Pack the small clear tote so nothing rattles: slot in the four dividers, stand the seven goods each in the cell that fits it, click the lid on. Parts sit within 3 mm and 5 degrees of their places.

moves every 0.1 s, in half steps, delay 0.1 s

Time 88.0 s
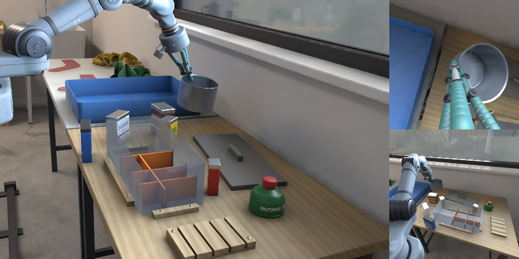C520 R500588646536589527593469481008e432515586

R483462417504556530500
R481474415502558529500
R479484412500560528500
R479490412497560528500
R480494411495562527500
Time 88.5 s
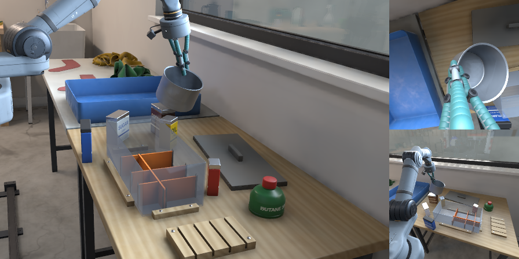C520 R495580623521597515574495434008e433506577

R480494414494562525500
R480494414493562523500
R479492412489562521500
R479494412486564521500
R479494412485564520500
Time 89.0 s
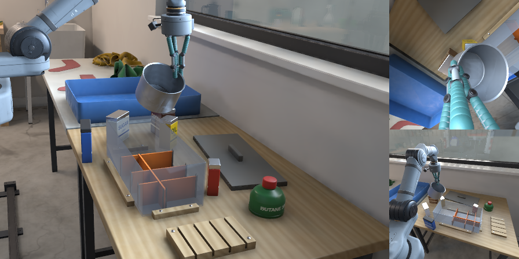C520 R490577600505600503526502403008e435502569

R479494412482562516500
R479494412481562515500
R479492412478564515500
R479492412477562513500
R480494414476562511500
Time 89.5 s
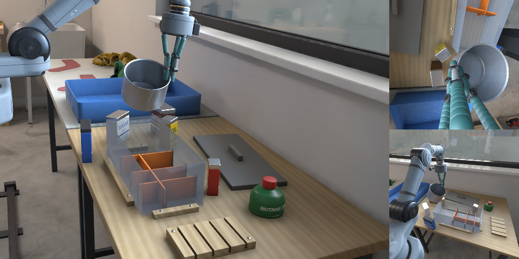C520 R484575577488599490468487406008e439502562

R479494412475562510500
R479494412471560508500
R479496412469558506500
R479500415467558506500
R479504415467558506500
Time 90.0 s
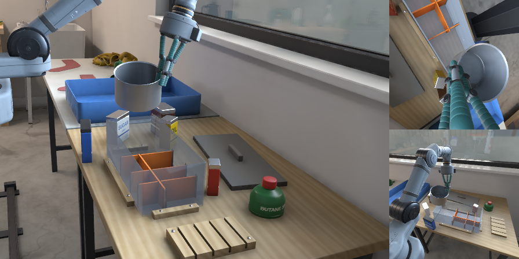C520 R478574552471593476423462449008e443503553

R480514416467556503500
R481522421467550500500
R487530444474534500500
R491534469484520500500
R494522487493508501500
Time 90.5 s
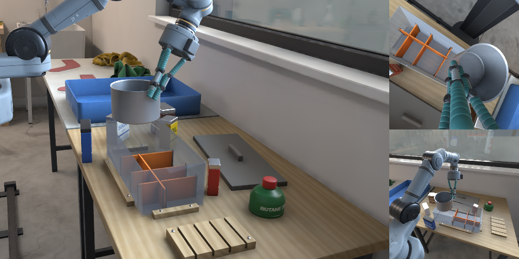C520 R475580535460586468411455491008e447506548

hold
hold
R509514511504500502500
R518534519505500503500
R514556514
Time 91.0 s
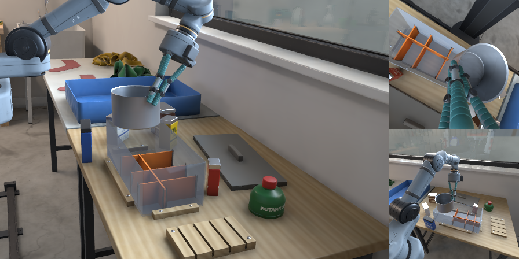C520 R475584536459585468411454493008e448508548

R505570503503500500500e510536510
R500570500
R500564500
R501560502
R500556500
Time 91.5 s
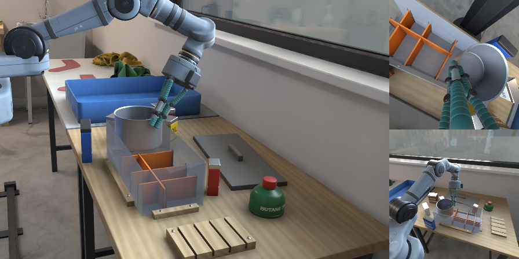C520 R477604537458585469412454493008e453520551

R500550500
R500546500
R500536500
R500526500
R500514500
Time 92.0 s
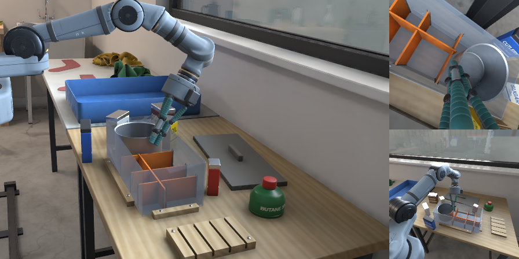C520 R477615537458585469412454493008e455527552

hold
hold
R502500499500500500518
hold
hold
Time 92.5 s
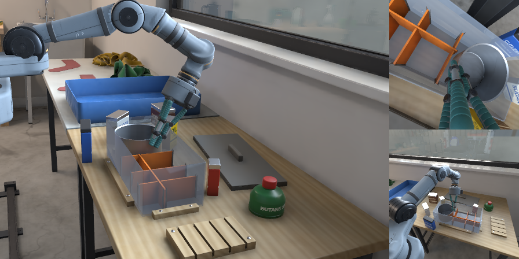C520 R477616537458585469412454493010e455527552

hold
hold
hold
R501500502
R505486503
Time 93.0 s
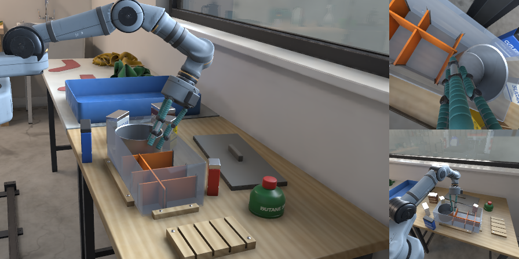C520 R477615537458586470411454492025e455526552

R509466505
R511450507
R508442507
R504446505
R501456502
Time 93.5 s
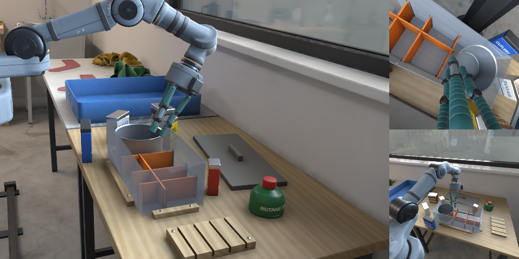C520 R479603538458586470411454492026e455521551

R500474500
hold
hold
hold
hold
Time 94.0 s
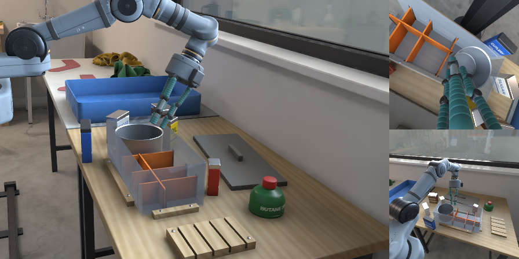C520 R479599538458585470412454492026e454520551

R498478501500498500540
R500456513504496499540
R500456548515484496540
R503470587523472494540
R502492616527462492540
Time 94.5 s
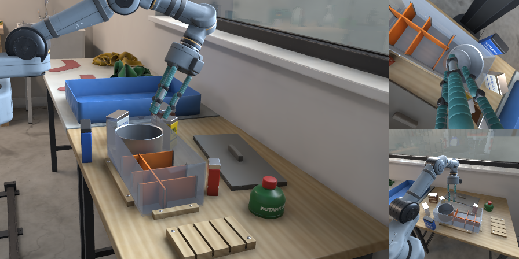C520 R479591548464589474412458478047e450513554

R504510624530458489540
R504520624528458488538
R503524620527460486500e458494554
R504528624528458483500e458498556
R503528623525458483500
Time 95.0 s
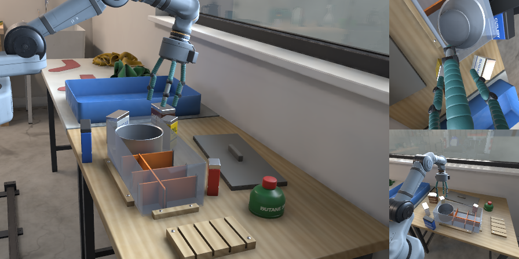C520 R480596582483598487426478436091e440511569

R505528619522458483500
R506528610519460482500
R505522587516468485500
R504516563511478489500
R505508532507488492500
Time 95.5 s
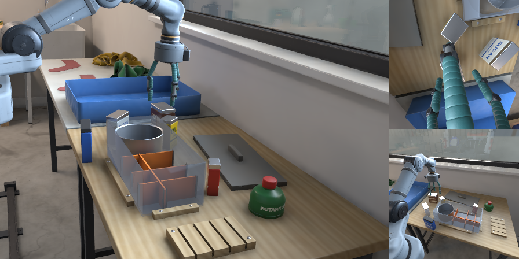C520 R481602608498600498450498414093e433513580

R502502509
hold
hold
hold
hold
hold
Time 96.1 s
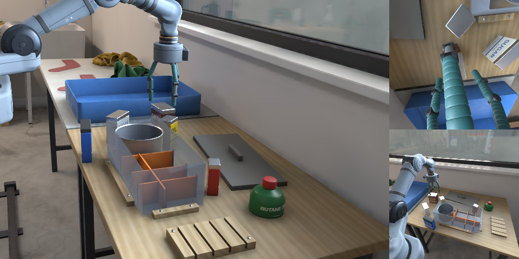C520 R481603609500600500451500413093e432513581

R502502499
hold
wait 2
R500514497
R501530494
R501538494
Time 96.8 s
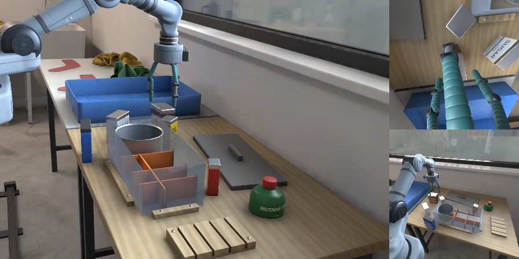C520 R481605609500600500451500413093e433514581

R502534499
R500520500
R498506501502500499500
hold
hold
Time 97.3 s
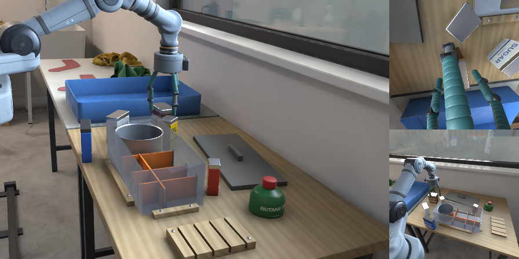C520 R482611608500600500451500413093e434516581

hold
hold
R502500499500500500463
hold
hold
hold
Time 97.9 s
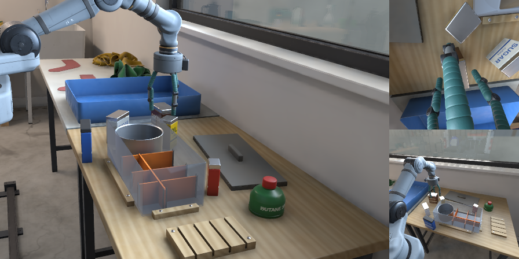C520 R482611608500600500451500413084e434516581

hold
hold
hold
hold
hold
